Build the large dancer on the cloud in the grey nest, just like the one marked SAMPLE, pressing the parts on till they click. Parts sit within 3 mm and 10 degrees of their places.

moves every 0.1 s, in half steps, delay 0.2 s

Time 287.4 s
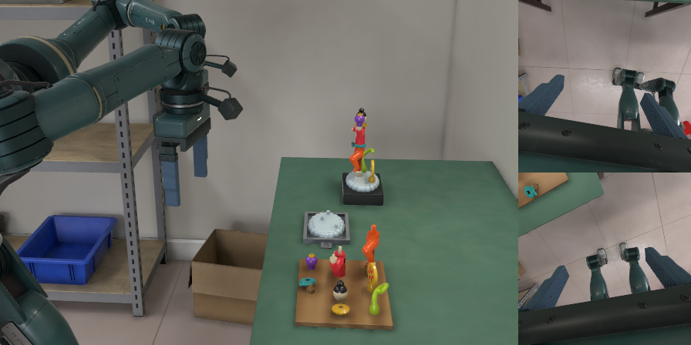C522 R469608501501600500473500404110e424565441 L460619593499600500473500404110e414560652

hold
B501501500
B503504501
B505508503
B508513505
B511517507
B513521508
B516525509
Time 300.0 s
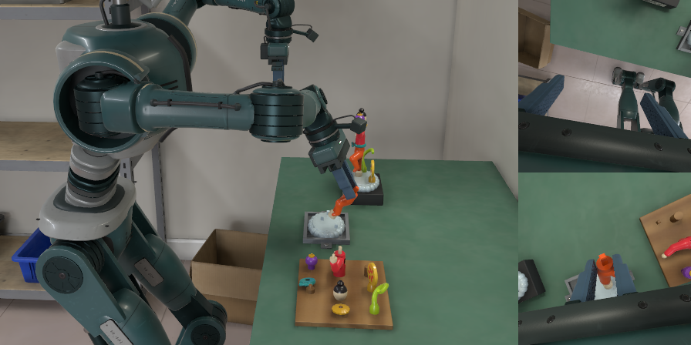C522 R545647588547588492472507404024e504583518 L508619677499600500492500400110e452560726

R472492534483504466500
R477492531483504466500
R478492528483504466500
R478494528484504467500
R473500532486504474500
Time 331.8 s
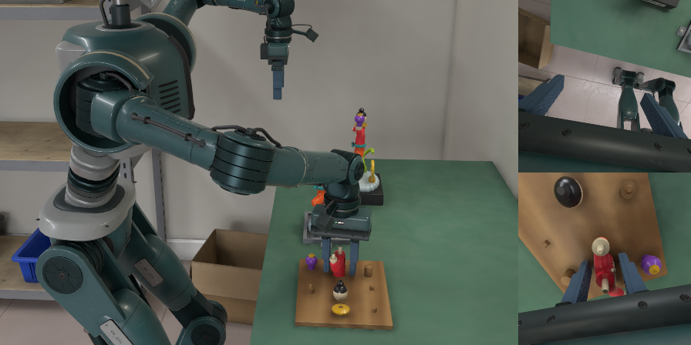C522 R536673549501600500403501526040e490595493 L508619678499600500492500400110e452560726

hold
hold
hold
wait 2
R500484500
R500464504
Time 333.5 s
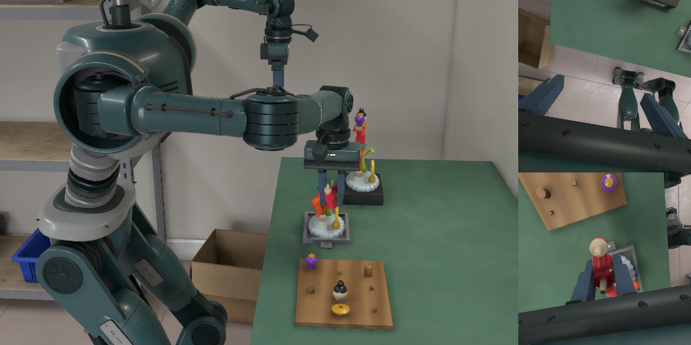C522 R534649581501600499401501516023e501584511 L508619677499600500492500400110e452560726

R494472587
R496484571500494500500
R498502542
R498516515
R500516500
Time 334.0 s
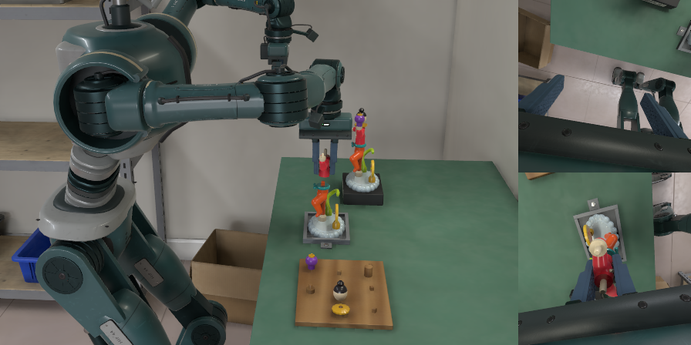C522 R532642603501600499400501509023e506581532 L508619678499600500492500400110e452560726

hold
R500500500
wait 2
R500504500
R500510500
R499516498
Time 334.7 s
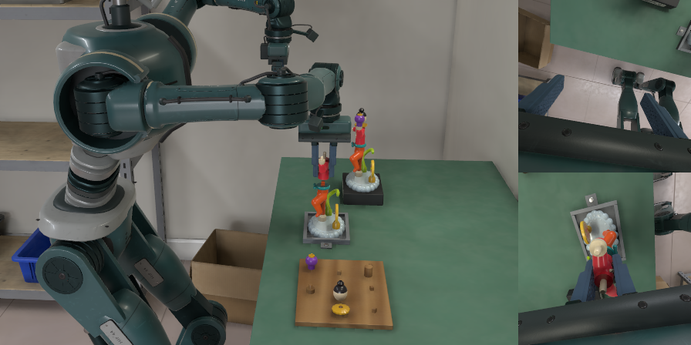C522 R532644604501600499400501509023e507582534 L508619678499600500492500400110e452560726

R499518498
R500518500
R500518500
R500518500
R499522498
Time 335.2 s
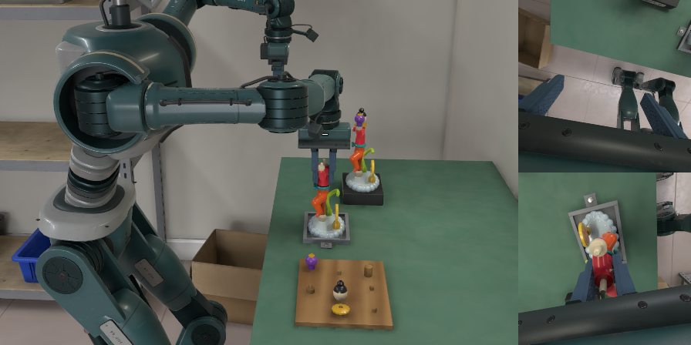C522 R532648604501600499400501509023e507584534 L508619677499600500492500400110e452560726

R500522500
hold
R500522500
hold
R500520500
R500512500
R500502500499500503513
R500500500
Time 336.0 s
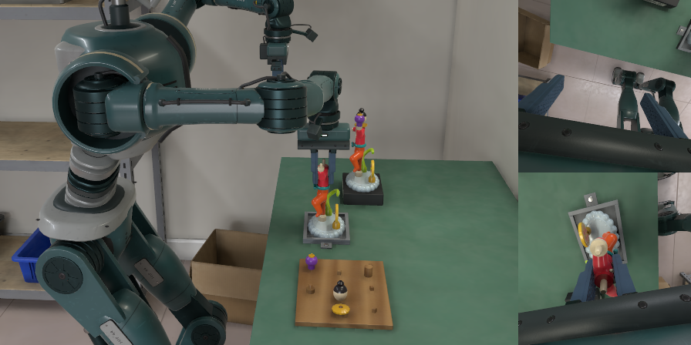C522 R532648604502600499400502509023e507585534 L508619677499600500492500400110e452560726

hold
hold
hold
hold
R500474500
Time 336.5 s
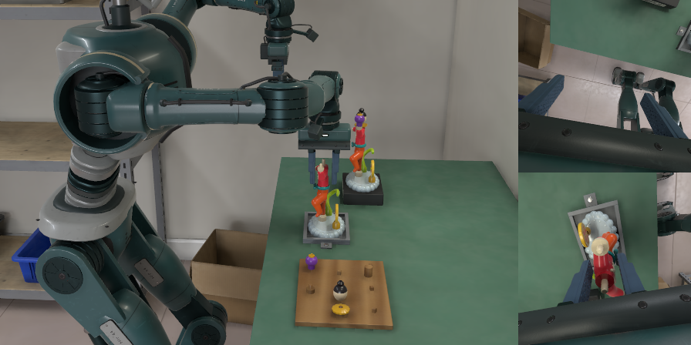C522 R532648604501600499400501509036e507585534 L508619678499600500492500400110e451560726

R499444498
R499418487
R500412469
R501434438
R501470409
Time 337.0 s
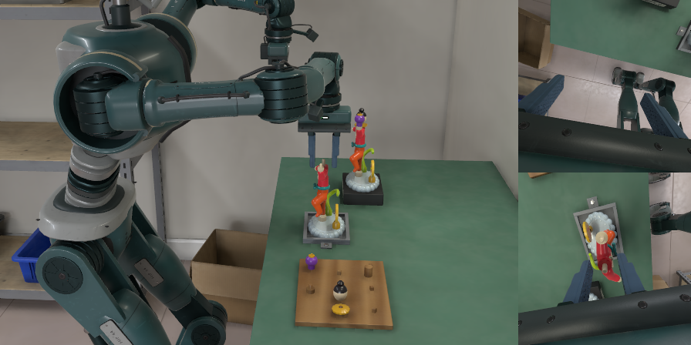C522 R531636602501600499400501509036e506579532 L508619678499600500492500400110e452560726

R500502396
R501522393500500500510
R500534396
R501538397
R501540397e458514423
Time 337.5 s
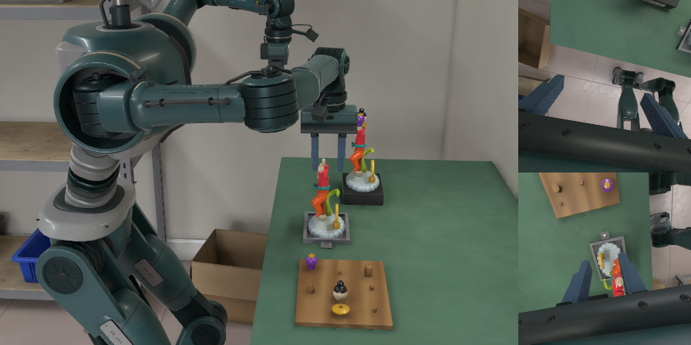C522 R532632578501600500400501509043e501576512 L508619678499600500492500400110e452560726

R503542396
R501540397
R501540397
R501538397
R501540397
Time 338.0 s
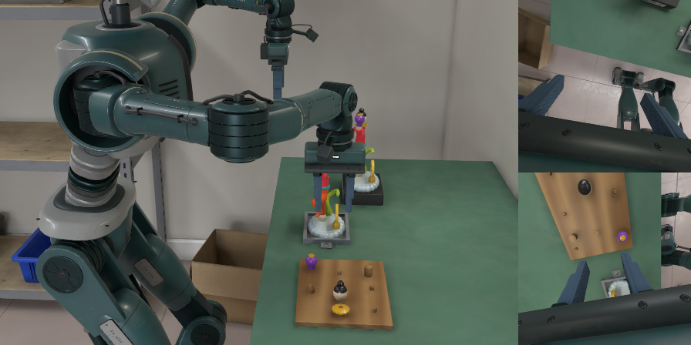C522 R532643551501600499400501509046e490581492 L508619678499600500492500400110e452560727

R500544400
R502548402500500500500
R501556409
R502562418
R500562443
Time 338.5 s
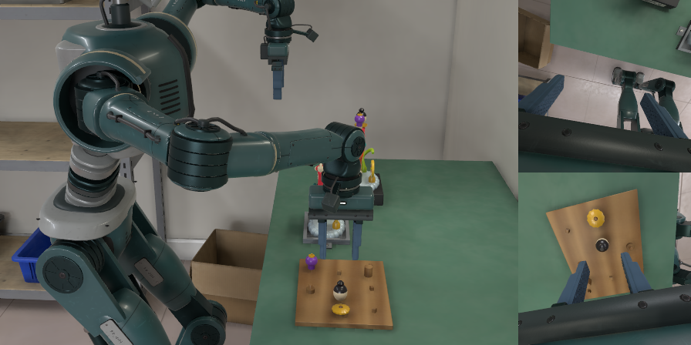C522 R533653527501600500400501508046e476587478 L508619677499600500492500400110e452560727

R500552469e492510495
R500530488
R502510496
hold
hold
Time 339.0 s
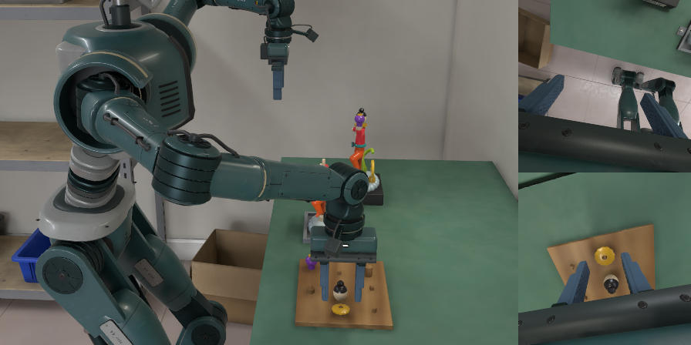C522 R533667514501600500400501508046e471591475 L508619678499600500492500400110e452560726

R499514503
R499528503501502502500
R500532500
R500524500
R500514500
R500504500
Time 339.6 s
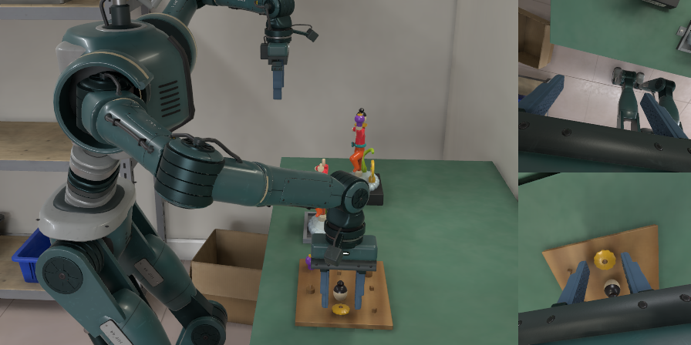C522 R533671514500600500400500509046e472592476 L508619677499600500492500400110e452560726

hold
R500498500500500500460
R500500500500500500460
R500500500500500500460
R500500500500500500467
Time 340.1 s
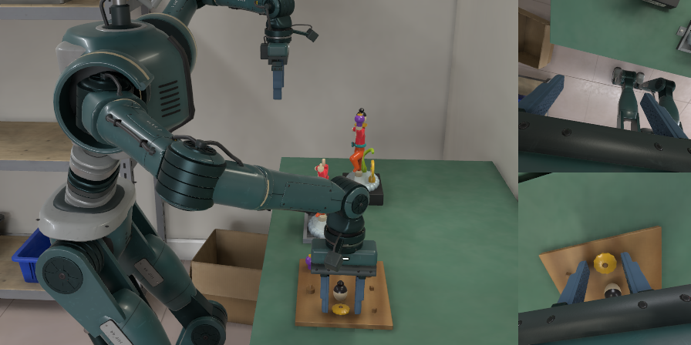C522 R533673514500600500400500509042e473593476 L508619678499600500492500400110e452560726

hold
hold
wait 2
R500482500
R501460502
R501434513
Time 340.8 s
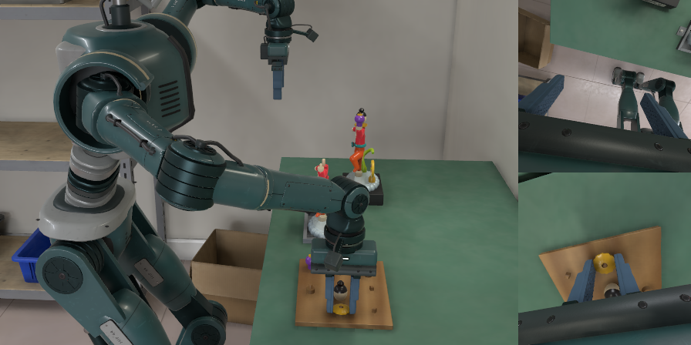C522 R533672514500600500400500509029e473593476 L508619678499600500492500400110e452560726

R500422531500500500500
R499418558
R498424579
R499438595
R499450603e554476544
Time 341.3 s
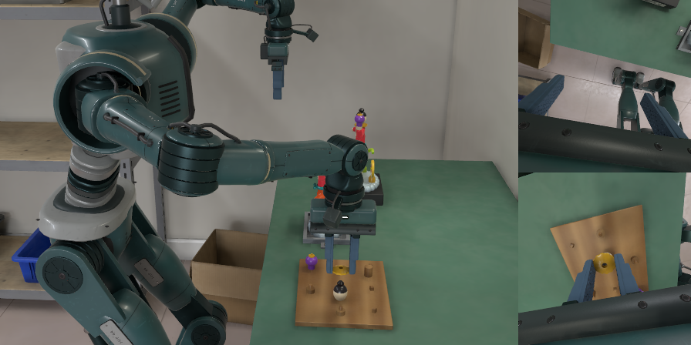C522 R533654523501600500400501509029e473588476 L508619677499600500492500400110e452560726

R499458607e556478550
R500462609e558480558
R499466610e556484562 Le500508500
R500464612e554478570
R499466610
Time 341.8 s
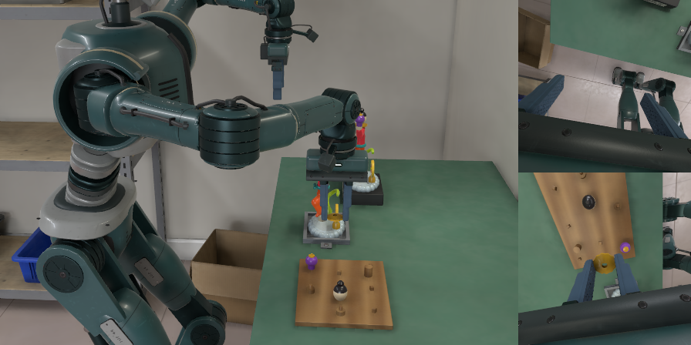C522 R532642550500600500400500509029e486582488 L508619678499600500492500400110e452559727

R500462612
R499464610
R499466610
R500468612
R499476610500502500500
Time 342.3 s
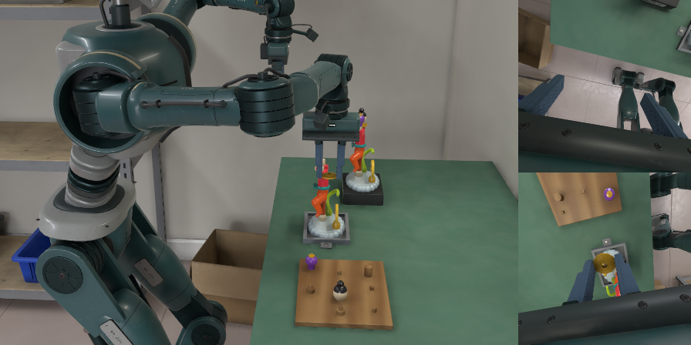C522 R532633579500600500400500510029e499577508 L508619677499600500492500400110e452560727

R498492598
R499508577
R499520543
R500524514
R500518500
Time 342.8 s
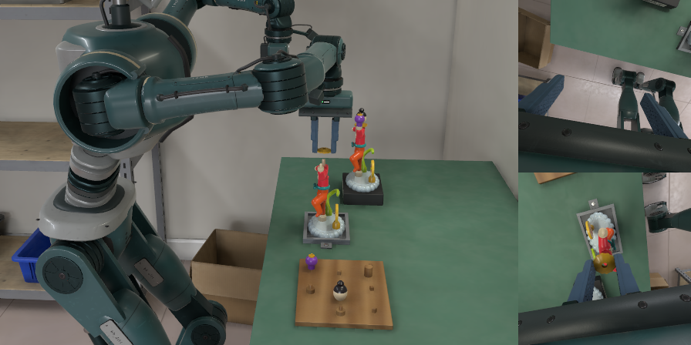C522 R531630604500600499401500510029e506575532 L508619678499600500492500400110e452560727

hold
hold
hold
R502502499
R502506499
R500510500
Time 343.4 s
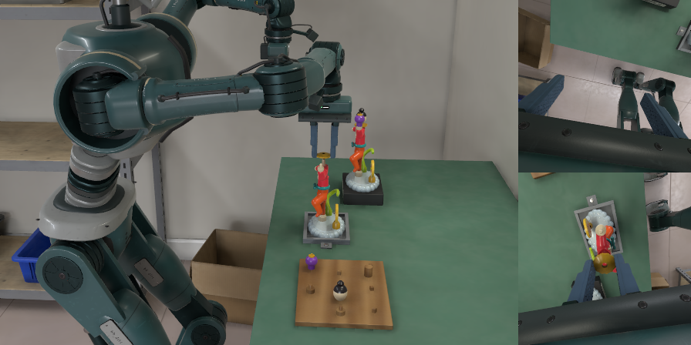C522 R531633604500600500401500510029e506577533 L508619678499600500492500400110e452560727

R500512500
R500514500
R500514500
R500512500
R500512500
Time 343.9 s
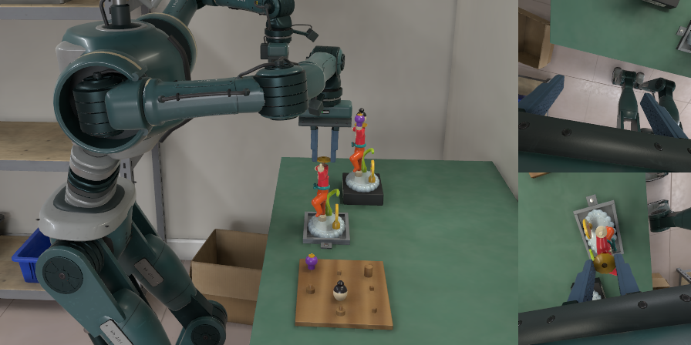C522 R532635604500600500401500510029e506578533 L508619678499600500492500400110e452560727

R500512500
R500510500
hold
hold
R500502500500500500513
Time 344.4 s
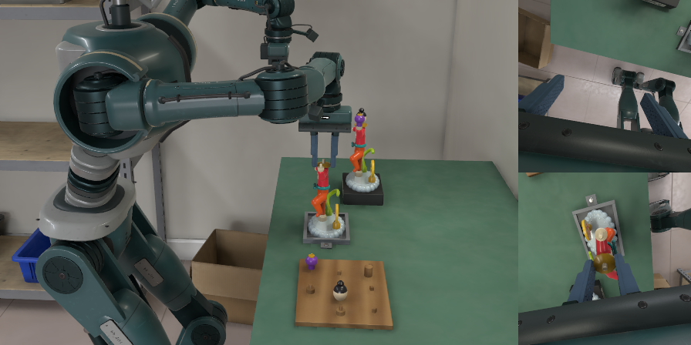C522 R532638604500600500401500510029e506580533 L508619677499600500492500400110e452560727

hold
hold
hold
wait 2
R500470500
R500444493
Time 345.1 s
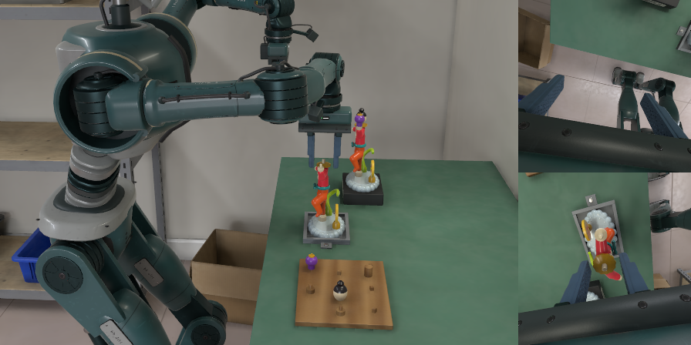C522 R532639604500600500401500510042e506580533 L508619678499600500492500400110e452560727

R501444464
R502464428
R504492402
R502518392
R501536390
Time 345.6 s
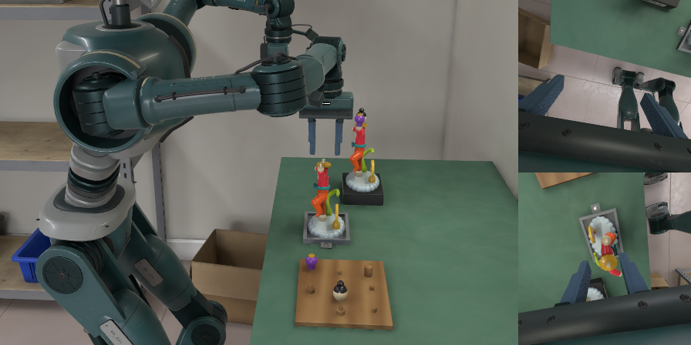C522 R532629597501600500401501510042e505575526 L508619678499600500492500400110e452560727

R502542392e464518409
R502542392e460514419
R502542392
R503542394500498500500
R502542392
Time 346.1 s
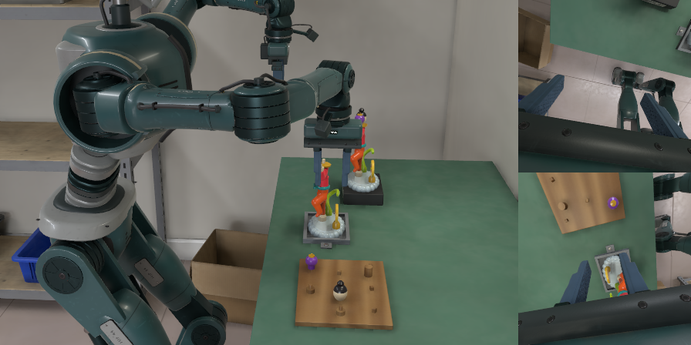C522 R533637568501600500401501510042e496579502 L508619677499600500492500400110e452560727

R502546395
R503550396
R503560401
R501566412
R500564441e475516480
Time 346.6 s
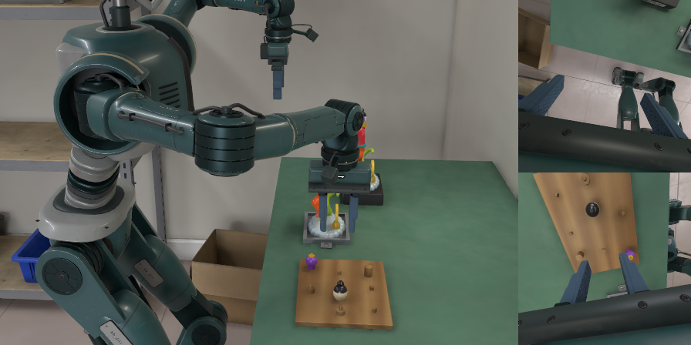C522 R534649540501600500400501509042e483585485 L508619678499600500492500400110e451561727

R502556466
R501532487
hold
hold
hold
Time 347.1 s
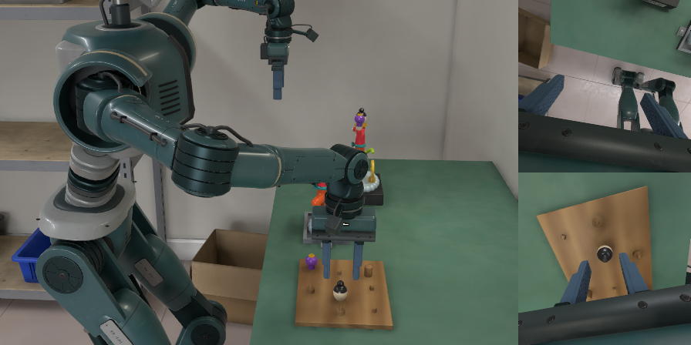C522 R534663526500600500400500509042e478590480 L508619678499600500492500400110e452560727

hold
hold
R500526500
R500548500
R500552500
R500538500
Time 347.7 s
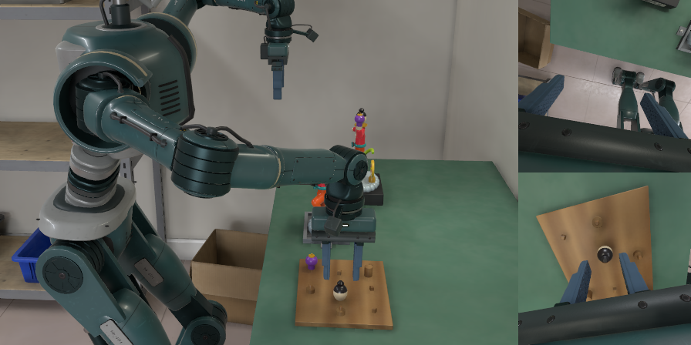C522 R534664526501600500400501509042e478590480 L508619678499600500492500400110e452560727

R500520500
hold
hold
R500500500500498500460
R500500500500498500460
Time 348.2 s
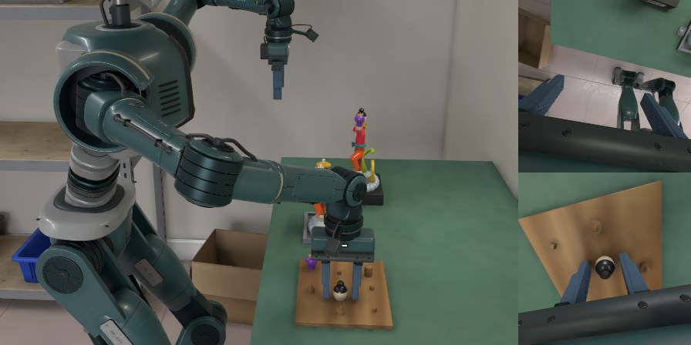C522 R534673526501600500400501509042e479594481 L508619677499600500492500400110e452560727

R500500500500500500460
hold
hold
hold
hold
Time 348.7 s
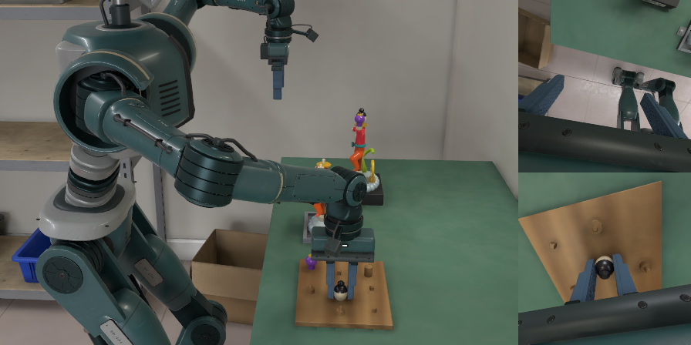C522 R534673526501600500400501509025e479594481 L508619678499600500492500400110e452560727

hold
R500482500
R500462500
R502440506
R500426514
R501414535
R500414552
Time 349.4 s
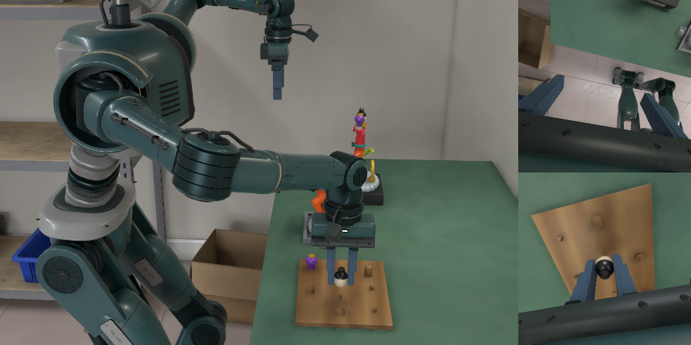C522 R534664527501600500400501509024e478591480 L508619677499600500492500400110e452560727

R498422572
R499434584e542468540
R498448594e548472550
R497456596e547474555
R498462601
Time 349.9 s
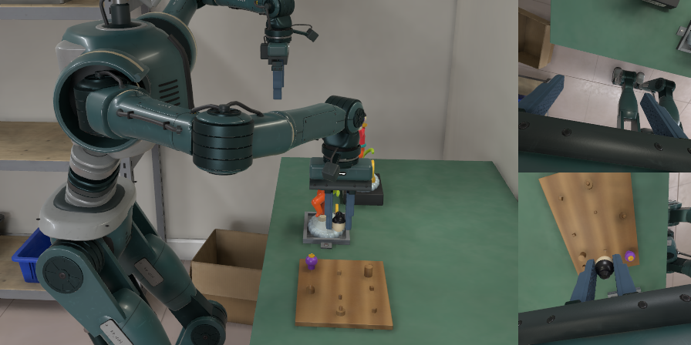C522 R534644544501600500400501509024e484583485 L508619678499600500492500400110e452560727

R499464603
R499464603
R497466604
R497466604
R497468604
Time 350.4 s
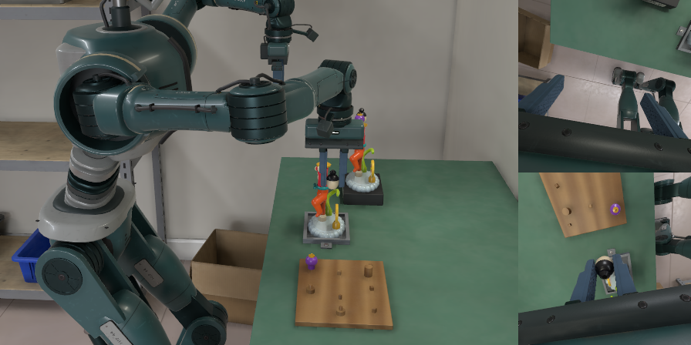C522 R533634571500600500400500509024e496578502 L508619677499600500492500400110e451561726

R497472604
R498478601
R498494587
R499512565
R499524536
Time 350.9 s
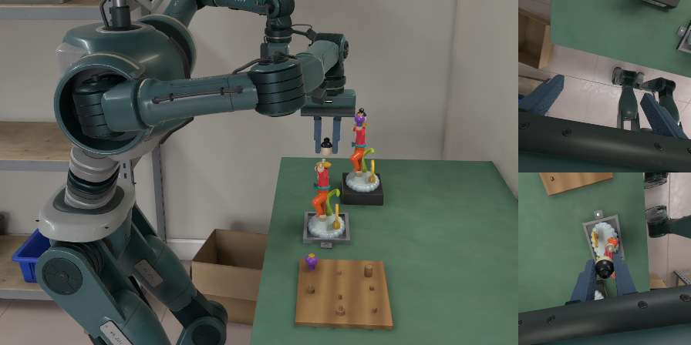C522 R532627595500600500400500509024e504574525 L508619678499600500492500400110e452561726

R500524512
R500514500
hold
hold
R500506500
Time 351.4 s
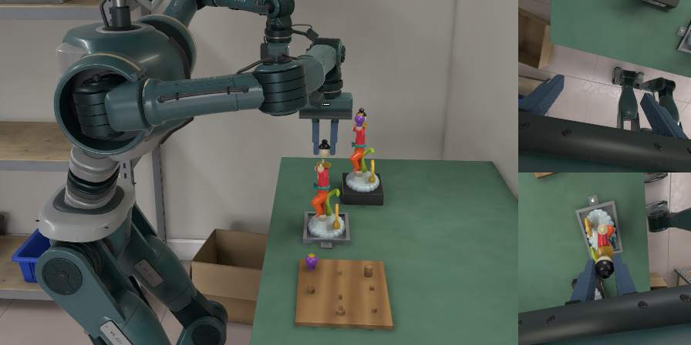C522 R532631604500600500400500509024e506576533 L508619677499600500492500400110e452561726

R498512501
R497516499
R499516498
R500518500
R500522500
R500526500
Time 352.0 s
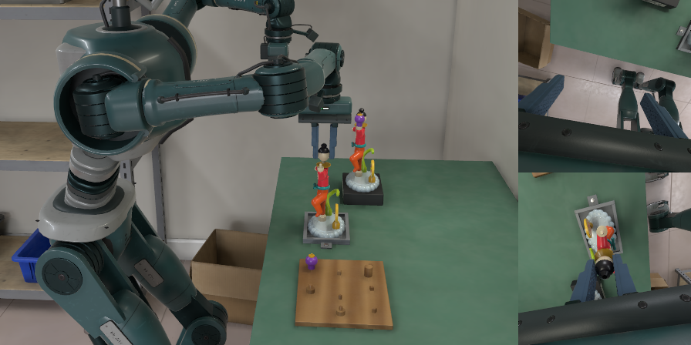C522 R531634604501600500400501509024e506577533 L508619677499600500492500400110e452561726

R500530500
hold
hold
hold
R500512500
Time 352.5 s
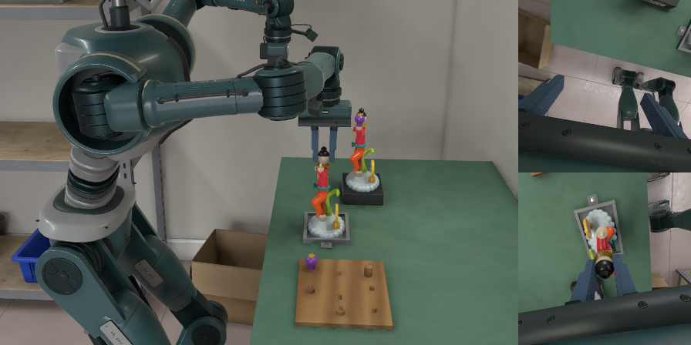C522 R531635604501600500400501509024e506578533 L508619677499600500492500400110e452561726

R500502500499500503513
R500500500
R500500500500500500500
hold
hold
hold
